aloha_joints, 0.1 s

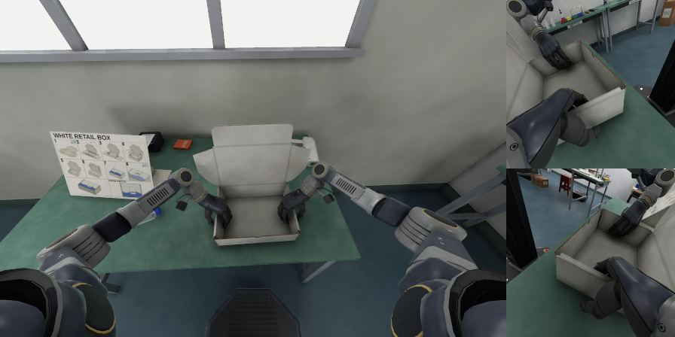R joints 43 60 -95 63 105 -80 -76, 419 -161 788, -30 -5 -95, -12 99 -2, 36, tips 15 21 124, 21 72 125, 4 72 125, -13 73 121, -29 74 109. L joints 48 54 -92 72 97 -79 -63, 395 142 792, -35 1 -94, -2 100 2, 28, tips 15 -29 124, 21 -72 125, 4 -73 125, -13 -71 122, -29 -68 109. Torso joints 591. Base. Head 0 48. Camera 105 0 1451, 67 0 -74, 0 -100 0
[0.845, 0.937, -1.600, 1.249, 1.688, -1.375, -1.101, 0.29, 0.015, -0.029, 0.124, 0.021, -0.072, 0.125, 0.004, -0.073, 0.125, -0.013, -0.071, 0.122, -0.029, -0.068, 0.109, 0.743, 1.045, -1.655, 1.093, 1.828, -1.391, -1.319, 0.37, 0.015, 0.021, 0.124, 0.021, 0.072, 0.125, 0.004, 0.072, 0.125, -0.013, 0.073, 0.121, -0.029, 0.074, 0.109, 0.591, 0.000, 0.000, 0.000, 0.001, 0.839]

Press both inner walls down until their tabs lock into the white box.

[0.844, 0.919, -1.585, 1.176, 1.719, -1.398, -1.130, 0.00, 0.017, -0.052, 0.116, 0.021, -0.058, 0.122, 0.004, -0.065, 0.123, -0.012, -0.068, 0.121, -0.028, -0.068, 0.109, 0.697, 1.039, -1.660, 0.965, 1.896, -1.438, -1.340, 0.37, 0.015, 0.021, 0.124, 0.021, 0.072, 0.125, 0.004, 0.072, 0.125, -0.013, 0.073, 0.121, -0.027, 0.074, 0.109, 0.589, 0.000, 0.000, 0.000, 0.001, 0.839]
